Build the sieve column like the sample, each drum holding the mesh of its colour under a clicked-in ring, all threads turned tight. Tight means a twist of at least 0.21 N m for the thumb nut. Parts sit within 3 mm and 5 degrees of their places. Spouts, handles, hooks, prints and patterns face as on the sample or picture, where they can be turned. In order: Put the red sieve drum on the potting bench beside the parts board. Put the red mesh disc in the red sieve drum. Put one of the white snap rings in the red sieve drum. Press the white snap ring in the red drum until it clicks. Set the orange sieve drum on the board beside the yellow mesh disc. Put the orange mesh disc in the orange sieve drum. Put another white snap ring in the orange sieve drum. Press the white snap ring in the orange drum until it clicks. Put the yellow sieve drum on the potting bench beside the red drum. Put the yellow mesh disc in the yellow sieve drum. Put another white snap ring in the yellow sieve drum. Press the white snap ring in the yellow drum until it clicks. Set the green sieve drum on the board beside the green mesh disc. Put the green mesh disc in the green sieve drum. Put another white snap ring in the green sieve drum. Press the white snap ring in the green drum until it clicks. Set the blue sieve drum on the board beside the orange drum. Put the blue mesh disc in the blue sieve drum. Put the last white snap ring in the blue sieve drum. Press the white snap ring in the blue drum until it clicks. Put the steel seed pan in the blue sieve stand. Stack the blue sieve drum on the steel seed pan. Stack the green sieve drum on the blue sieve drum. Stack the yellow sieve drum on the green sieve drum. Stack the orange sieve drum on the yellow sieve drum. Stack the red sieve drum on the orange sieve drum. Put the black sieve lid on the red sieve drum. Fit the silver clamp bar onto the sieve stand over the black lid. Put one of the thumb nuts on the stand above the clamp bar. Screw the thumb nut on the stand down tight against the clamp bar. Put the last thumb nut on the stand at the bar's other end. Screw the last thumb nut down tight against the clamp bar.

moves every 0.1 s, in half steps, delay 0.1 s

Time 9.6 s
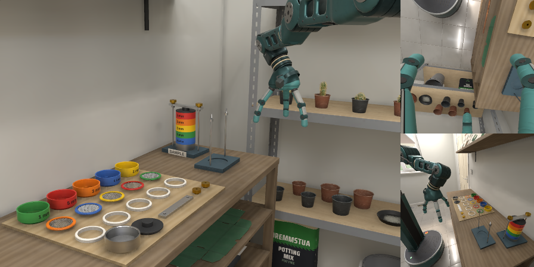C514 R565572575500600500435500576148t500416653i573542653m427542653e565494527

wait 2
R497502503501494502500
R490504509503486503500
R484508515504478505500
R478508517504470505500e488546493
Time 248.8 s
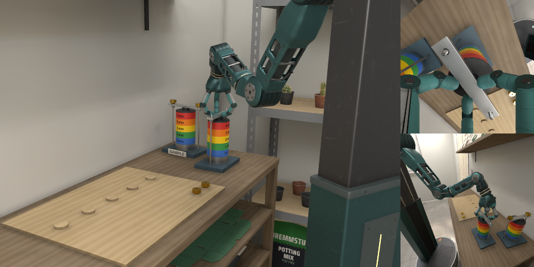C514 R517583632499600500502500400030t500477635i522513636m482511635e546548559

Rt500493502i504502500m492504501
Rt500494502i504503501m492504502
hold
Rt500499500m499501500
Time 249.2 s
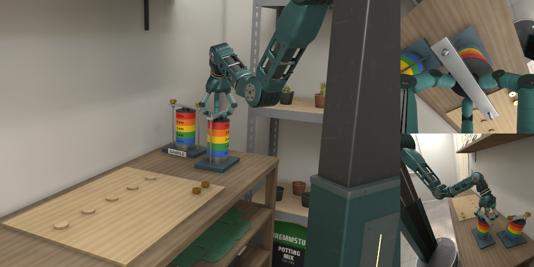C514 R517583632499600500502500400042t500470636i525514636m475514636e546548559

hold
R499492498
R501476496
R500462487
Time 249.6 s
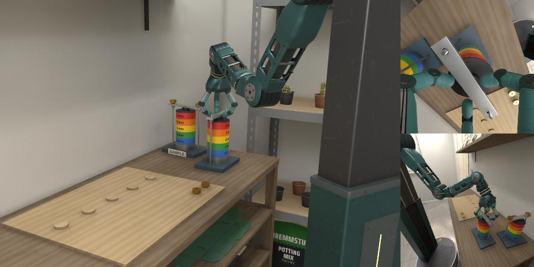C514 R517582631499600500502500400045t500469636i526515637m474515636e546548559

R501454470
R502464445
R503486420
R504508405
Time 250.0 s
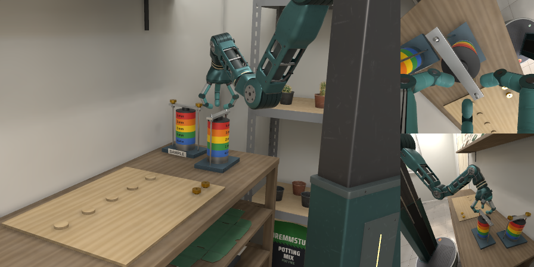C514 R517574623499600501502501400045t500469636i527515637m474515636e546549557

R503522399
R499532400
R491540402
R487548408
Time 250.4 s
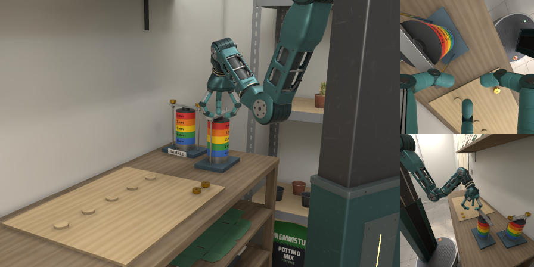C514 R517579602499600501501501400045t500469636i527515637m474515636e550557542

R482554412498498499500
R477560417
R472566423500496500500
R470572428500496500500
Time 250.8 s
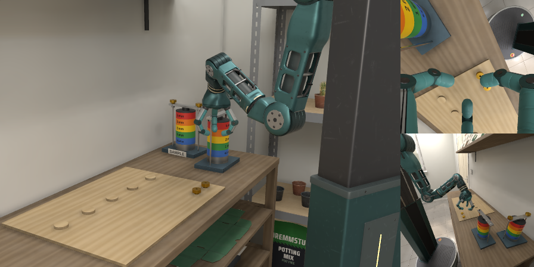C514 R513591584500600500503500400045t500469636i527515637m474515636e557561528

R469572432498496501500
R467574433498496501500
R466574431
R467570433500496500500
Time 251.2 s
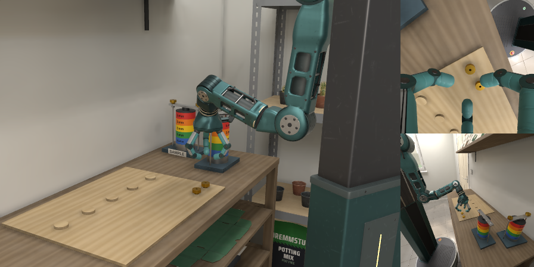C514 R506606569500600500506500400045t500469636i527515637m474515636e563562520

R471566438
R476554449
R482540462
R489524478
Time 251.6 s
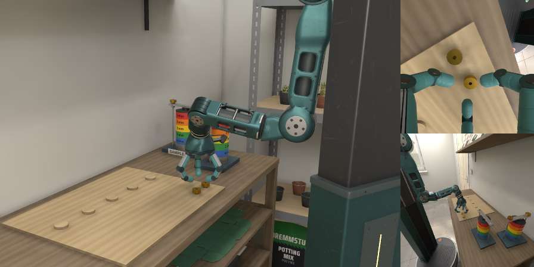C514 R500619557500600501507501400045t500469636i527515637m474515636e564562519

R495510491
hold
hold
hold
R500512500500494500500
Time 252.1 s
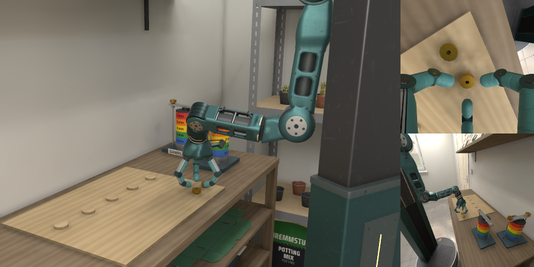C514 R499621555500600500507500400045t500469636i527515637m474515636e564562519

R498524501500488500500
R500530500
R500528500
R502518499
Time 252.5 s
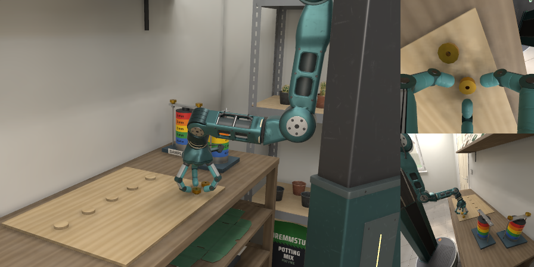C514 R499626555500600500512500401045t500469636i527515637m474515636e564562518

R500506500
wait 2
Rt500504500i495497500m505497500
Rt500509500i490494500m509495500
Rt500513500i489494500m510494500
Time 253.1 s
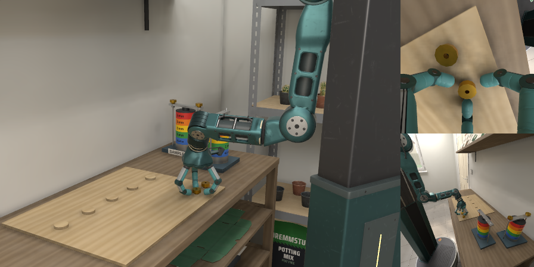C514 R499627555500600500512500401043t500470636i526515637m474515636e564562518

Rt500511500i490494499m510494500
Rt500508500i495497499m504497500
Rt500496499i498499498m502499498
Rt500498497i495497496m504498496
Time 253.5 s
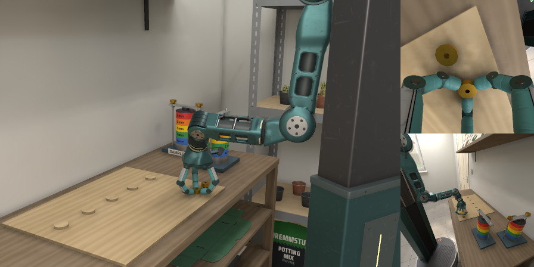C514 R499627555500600500512500401024t500481638i517510638m482510638e564562518

Rt500500496i492496494m507496494
R501490502t500503497m506497496
R501474504i495497496
R510454518i495497497
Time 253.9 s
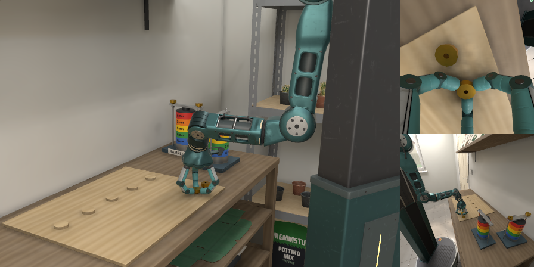C514 R499627555500600500512500401023t500478635i516509636m483510635e564562518

R520440540
R531432560
R537430572t500502499
R538430578500498500500
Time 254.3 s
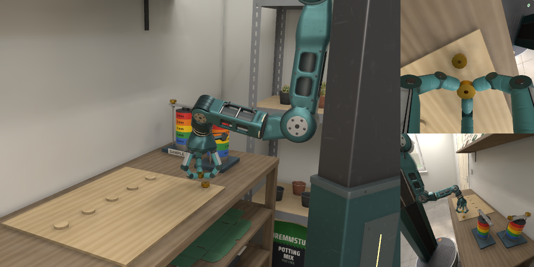C514 R503615563500600500512500401023t500478635i516509636m483510635e565563518

R536430579m505496497
R538430578m505496497
R538430578i495496497m505496497
R537430581i495496497m505496497
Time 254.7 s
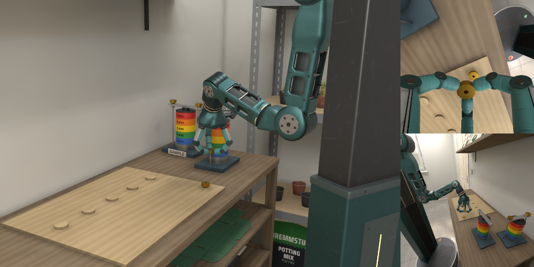C514 R511601579499600500513500401023t500478635i516509636m483510635e563562522

R536432583i495496497m505496497
R532438586499498498500i496496497m505496497
R528444592i496496497m504496497
R523452597i496496497m504496497
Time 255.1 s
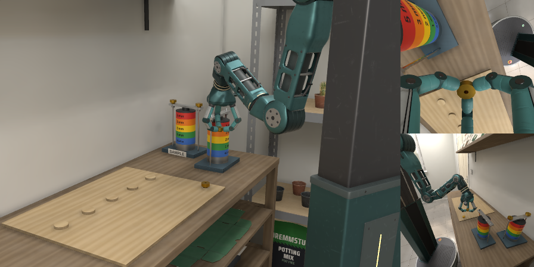C514 R519587596499600500514500401023t500478635i516509636m483510635e556560533

R518458601i496496497m504496497
R515466604i496496497m504495497
R510472608i496496497m504495497
R507478606i496495497m504495497
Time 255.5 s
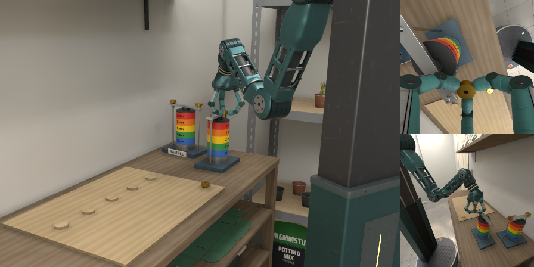C514 R523578617500600499514499401023t500478635i516509636m483510635e551554550

R504482601i496495497m504495497
R503486587i496495497m504495497
R501488565i496495497m504495497
R501492537i496495497m504495497
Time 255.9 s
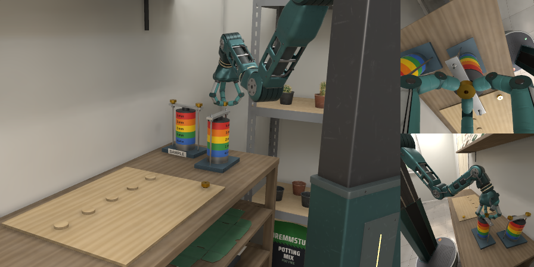C514 R524574638500600499514499401023t500478635i516509636m483510635e549544566

R500496515i496495497m504495497
Ri496495497m504495497
Ri496495497m504495497
Ri496495497m504495497
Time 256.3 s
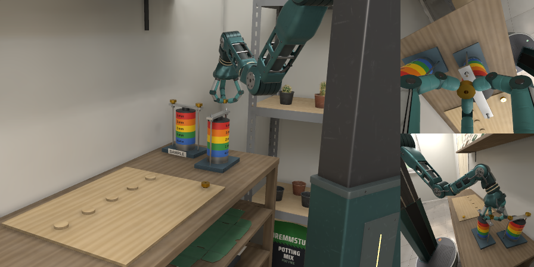C514 R525573644500600499514499401023t500478635i516509636m483510635e548542570

Ri496495497m504495497
R500502500i496495497m504495497
R503508503i496495497m504495497
R507516504i496495497m504495497
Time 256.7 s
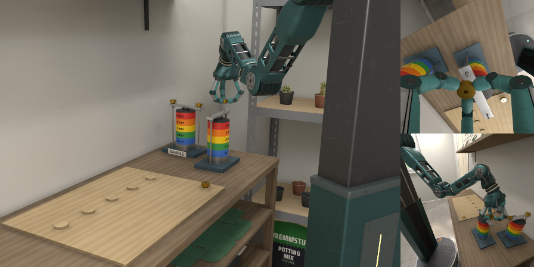C514 R524573644500600500514500401023t500478635i516509636m483510635e548542570

R507520504i496495497m504495496
R507520504i497495497m504494496
R505516503i497495497m504494497
R500514500i497495497m503495497
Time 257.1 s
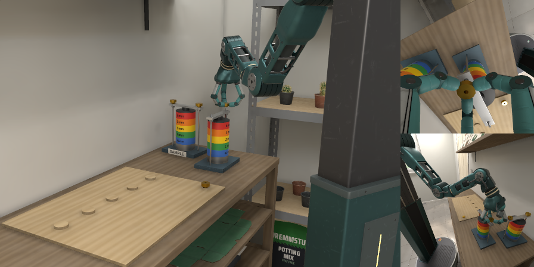C514 R526577645500600500514500401023t500478635i516509636m483510635e549542569

R499514498i496495497m503495497
R499512498i496495497m503495497
R500506500i497495497m503494497
Rt500503499i497495497m503494497
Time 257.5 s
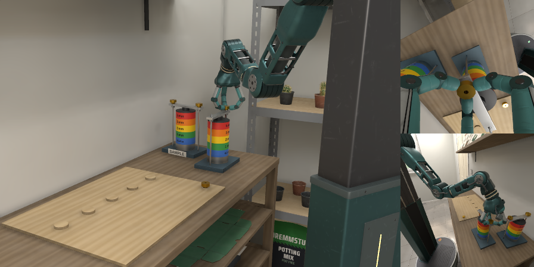C514 R526580644500600500514500401023t500478635i516509636m483510635e550543568

Ri497495497m503494497
Ri497495497m503494497
R498502501500502500500i497495497m503494497
R498502501500516500500i497494497m503494497
R498500501500530500500i497494498m503495498
R498500501500538500500i497494498m503495498
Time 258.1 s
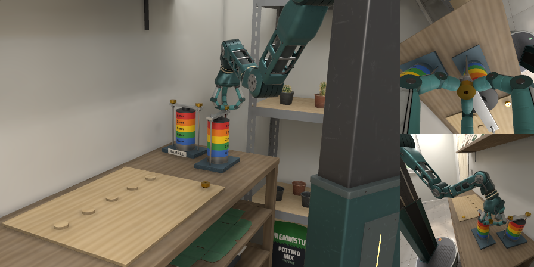C514 R526580644500600500507500400023t500479635i516509635m483510635e549543568

R498502501500542500500i497494498m503495498
R498502501500542500500i497494497m503494497
R498502501500540500500i497494497m503495497
R498502501500540500500i497494497m503495497
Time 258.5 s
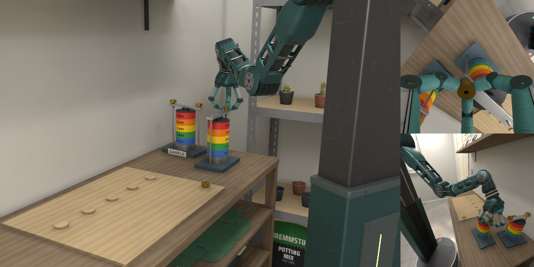C514 R526580644499600500477500403023t500479635i516509636m483510635e547542569

R498502501499540498500i497494498m503495498
R498502501499542498500i497494498m503495498
R498500501500542500500i497494498m503495498
R498500501500540500500i497494497m503495498
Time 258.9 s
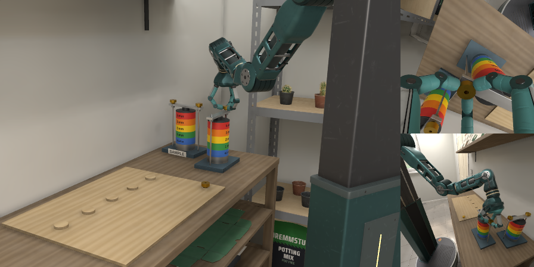C514 R526580644500600500450500414023t500479635i516509636m483510635e544539571

R498502501500540500500i497494497m503495497
R498502501500540500500i497494497m503495497
R498502501500540500500i497494497m503495497
R499502502498540501500i497494498m503495498
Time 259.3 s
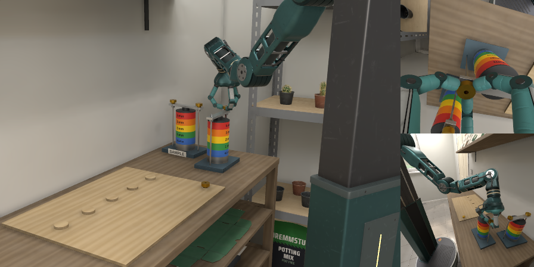C514 R526580644499600501427500432023t500479635i516509635m483510635e541536573

R499502502498540501500i497494498m503495498
R499500502500540500500i497494498m503495498
R498500501499538498500i497494497m503495498
R498502501499524498500i497494497m503495498
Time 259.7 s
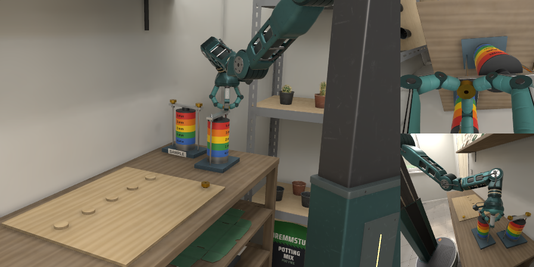C514 R526580645499600501410500456023t500479635i516509636m483510635e539531577

R499502502500510500500i497494497m503495498
Ri497494497m503495498
Ri497494497m503495497
Rt500502499i497496498m502496498
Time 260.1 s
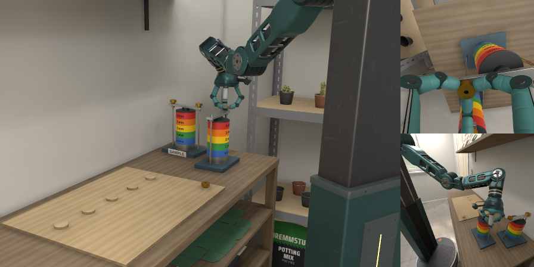C514 R526580645500600501407500463023t500479635i516509636m483510635e538528579

Rt500501499i499498499m501499499
Rt500499500i501500500m499500500
Rm499501500
Rt500498500i502501500m498501500
Rt500497500i502501500m498501500
Rt500495500i503502500m497502500
Rt500497500i503502500
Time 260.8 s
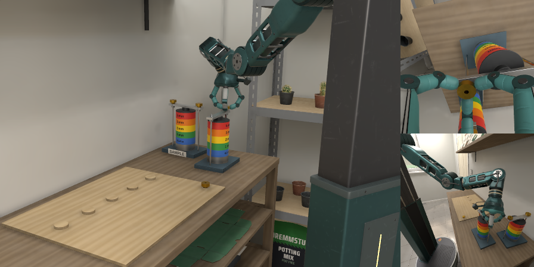C514 R525580645500600501407500463029t500476635i519511636m481511635e538528579

Rt500499500i503502500m497502500
Rt500500501m498501501
R499498498m498501501
R500488500
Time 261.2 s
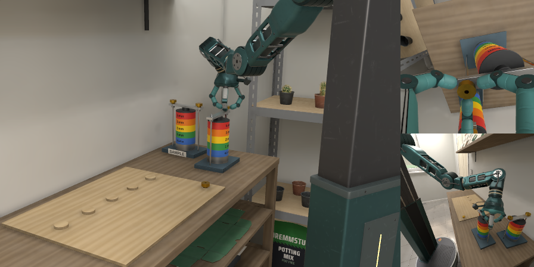C514 R525580645500600500407500463035t500473636i522513636m478513636e538528579

R500480500
R502478501i501500500
R502482501500494500500
R502490501500462500500
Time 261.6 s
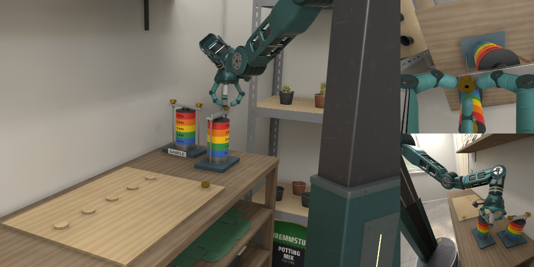C514 R526576645500600501407500462036t500473636i523513636m477513636e538528579

R500498500498430501500
R501500498499412498500
R502498499502408499500
R502500499500408500500
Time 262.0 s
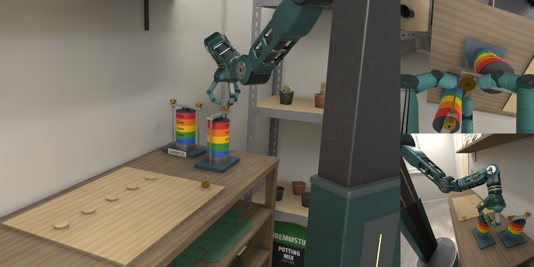C514 R526575645500600500437500422036t500473636i523513636m477513636e541534575

R500500500500408500500
R500502500500408500500
R502502499500414500500
R502500501500444500500
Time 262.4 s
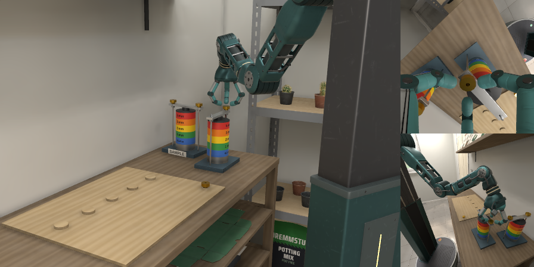C514 R526575645500600500498500400036t500473636i523513636m477513636e547541570

hold
R500500500
hold
hold
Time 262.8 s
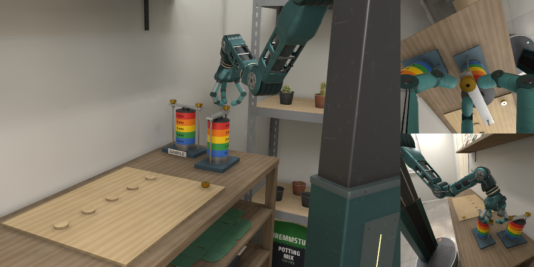C514 R526575645500600500515500401036t500473636i523513636m477513636e549542570

hold
Rt500505500i496498500m504498500
hold
hold
Rt500503500i496498500m504498500
